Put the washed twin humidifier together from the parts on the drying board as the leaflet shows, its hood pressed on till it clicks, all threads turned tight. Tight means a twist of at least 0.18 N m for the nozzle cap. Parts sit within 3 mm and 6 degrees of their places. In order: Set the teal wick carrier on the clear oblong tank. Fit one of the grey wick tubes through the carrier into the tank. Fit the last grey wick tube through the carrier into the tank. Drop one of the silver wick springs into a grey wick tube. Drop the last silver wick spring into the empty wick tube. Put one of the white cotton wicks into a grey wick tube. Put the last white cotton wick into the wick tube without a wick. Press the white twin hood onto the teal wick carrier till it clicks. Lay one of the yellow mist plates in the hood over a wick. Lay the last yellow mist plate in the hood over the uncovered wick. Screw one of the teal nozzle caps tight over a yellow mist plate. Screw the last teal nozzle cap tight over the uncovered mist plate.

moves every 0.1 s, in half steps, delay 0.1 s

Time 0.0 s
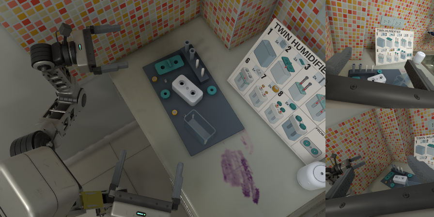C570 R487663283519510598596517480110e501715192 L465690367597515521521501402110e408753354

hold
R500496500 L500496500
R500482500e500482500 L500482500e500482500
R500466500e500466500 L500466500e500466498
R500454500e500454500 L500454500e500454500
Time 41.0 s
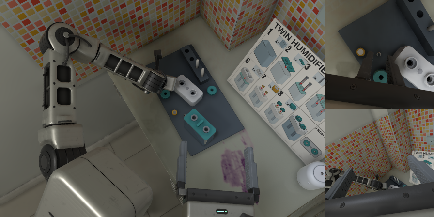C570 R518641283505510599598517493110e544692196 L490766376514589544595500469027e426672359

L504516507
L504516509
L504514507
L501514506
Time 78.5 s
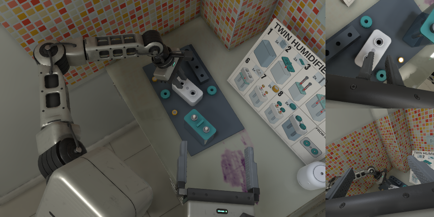C570 R518641283505510599598517493110e544692196 L506751364540589480458499409024e414690358

L510498492
L509498494500502500500
L505498495502502500500
L503498497
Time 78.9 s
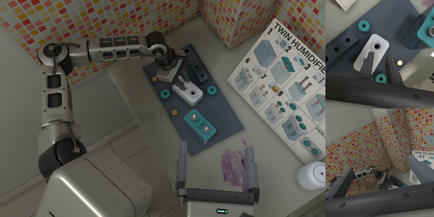C570 R518641283505510599598517493110e544692196 L509750362540589480456500410024e417691358

hold
hold
hold
L495512513498516498500
L492524526498530498500
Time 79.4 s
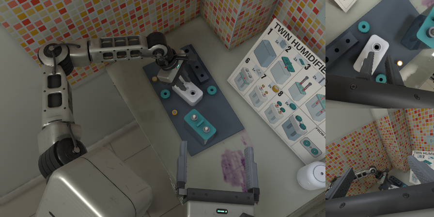C570 R518641283505510599598517493110e544692196 L509750362540590481456500410024e417692358

L489530533500536498500
L490528531500534498500
L491524525500528498500
L494516518500520498500
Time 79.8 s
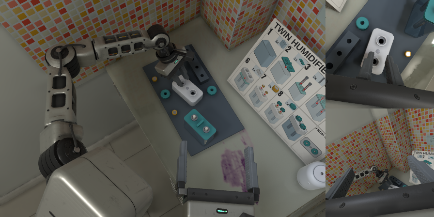C570 R518641283505510599598517493110e544692196 L507755368535589471436500423024e421696358

L496508509500512500500
hold
hold
L500500500500498500540
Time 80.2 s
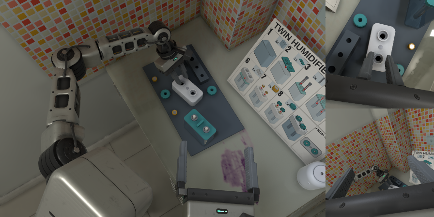C570 R518641283505510599598517493110e544692196 L506758371533588467428500430024e423699358

L500500500500498500540
L500500500500500500540
L500500500500500500515
hold
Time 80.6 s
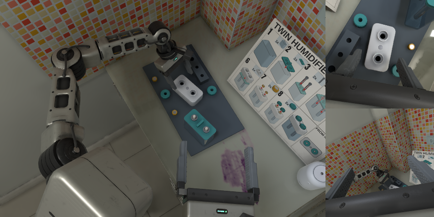C570 R518641283505510599598517493110e544692196 L506758371533588467429500430073e423699358

hold
L500502500
L503510497e504498501
L507518494
L508522492
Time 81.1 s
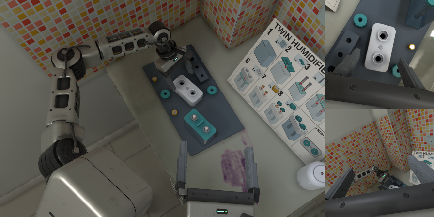C570 R518641283505510599598517493110e544692196 L506758370533588467429500430078e424698358

L508524492
L510524492
L510524490
L510526490
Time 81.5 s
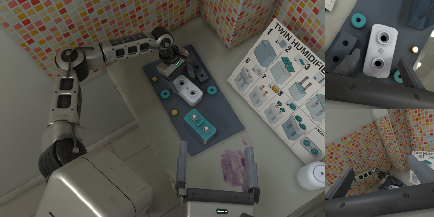C570 R518641283505510599598517493110e544692196 L508763369533588467429500430078e425701358

L508526490
L508526492
L508522492
L507514494
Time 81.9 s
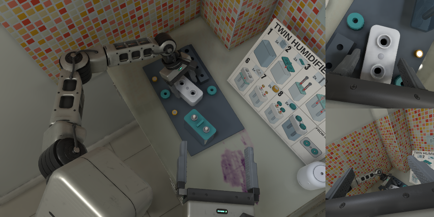C570 R518641283505510599598517493110e544692196 L510769367533588467429500430078e427703358

hold
hold
hold
L500500500500500500460
L500500500500500500460
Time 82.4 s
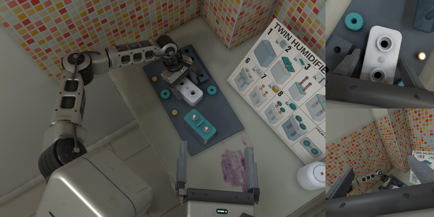C570 R518641283505510599598517493110e544692196 L511771366533588467429500430078e428704357

L500500500500500500460
L500500500500502500490
L502490498500502500490
L503470495500500500490
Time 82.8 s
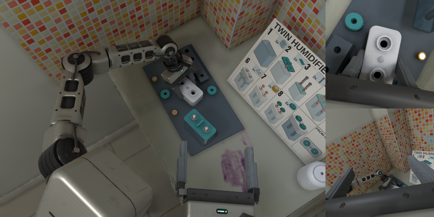C570 R518641283505510599598517493110e544692196 L511771366533588467429500430059e428704357

L511446487
L521430475500502500500
L531422462
L536420457500502500500
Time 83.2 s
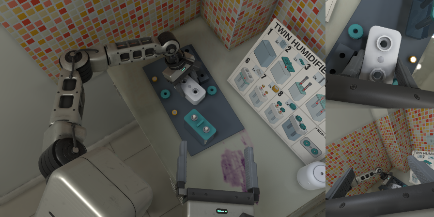C570 R518641283505510599598517493110e544692196 L513761363532589467428500430059e428702358

L539424452500502500500
L543432445
L548446440500502500500
L553460435500504500500
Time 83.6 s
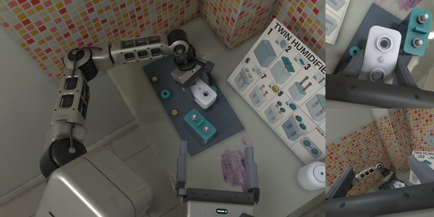C570 R518641283505510599598517493110e544692196 L521745353532589467427500431059e433700359

L550474440
L541488452
L524496470
L511498485
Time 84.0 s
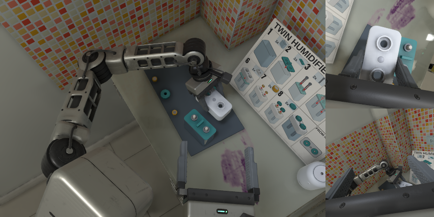C570 R518641283505510599598517493110e544692196 L531739340531589466426500432059e443702357

hold
hold
hold
hold
L482502485
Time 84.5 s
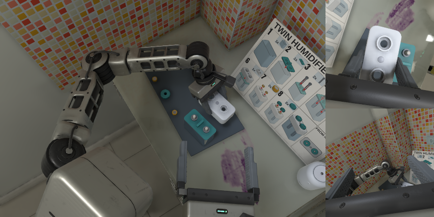C570 R518641283505510599598517493110e544692196 L533738338531589466426500432059e444702357

L467504471
L456504461498500498500
L454504457
L458510458
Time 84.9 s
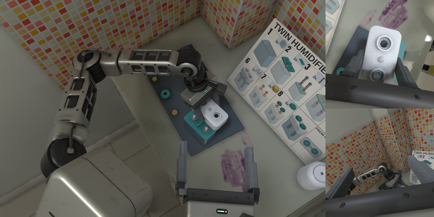C570 R518641283505510599598517493110e544692196 L526739332532588466426500432059e438702358

L466516467
L480522482
L492526494
L500524500
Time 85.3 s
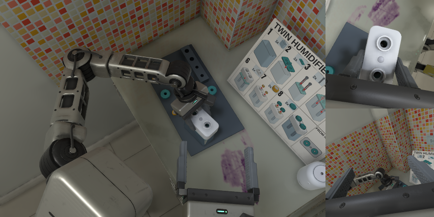C570 R518641283505510599598517493110e544692196 L520743326532588465426500432059e431700358

L500522500
L500518500
L500516500
L500516500
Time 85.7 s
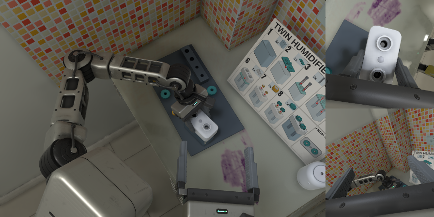C570 R518641283505510599598517493110e544692196 L520748326532588465426500432059e431702358

L500516500
hold
L500506500
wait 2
L500514500
L500520500
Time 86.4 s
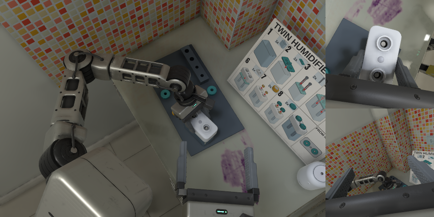C570 R518641283505510599598517493110e544692196 L520750326532588465426500432059e431702358

L500528500
L500534500
hold
hold
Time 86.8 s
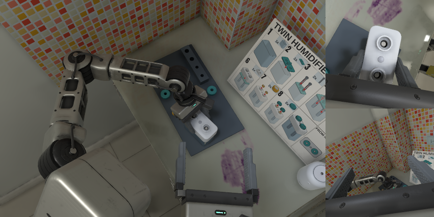C570 R518641283505510599598517493110e544693196 L520750326533588465426500432059e431702358

L500522500
L500510500
L500508500
hold
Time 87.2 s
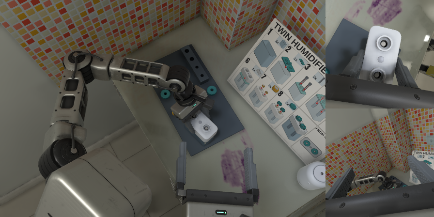C570 R518641283505510599598517493110e544693196 L520750326532588465426500432059e431702358

hold
hold
L500500500
L500492500500502500500
L500490500500506500500
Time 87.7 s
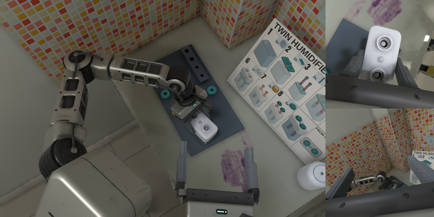C570 R518641283505510599598517493110e544692196 L520750326532588465426500432059e431702358

L500490500500512500500
L500494500498516500500
L500496500498516500500
L498498500500516498500
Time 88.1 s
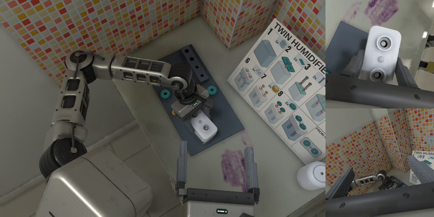C570 R518641283505510599598517493110e544692196 L520748326529588462421499438059e432703358

L498500500502516498500
L500506500500512500500
L500512500
hold
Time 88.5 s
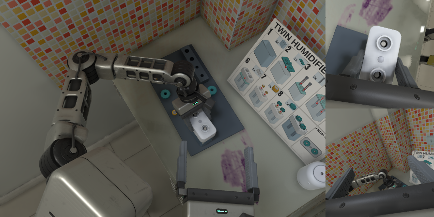C570 R518641283505510599598517493110e544692196 L519749326525588459415500447059e434704358

hold
hold
hold
L498502500
hold
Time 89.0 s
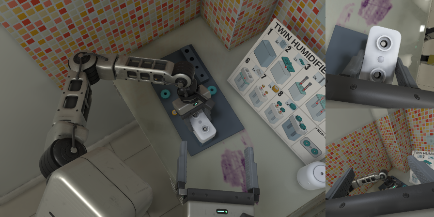C570 R518641283505510599598517493110e544692196 L519750326525588459415500448059e434704358

hold
hold
L498504500500500500515
hold
L500502500
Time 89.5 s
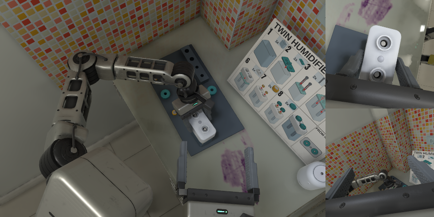C570 R518641283505510599598517493110e544692196 L519750326525588459415500448074e433704358

hold
L502488500
L500468500e503486503
L497454503500498500500e501476506
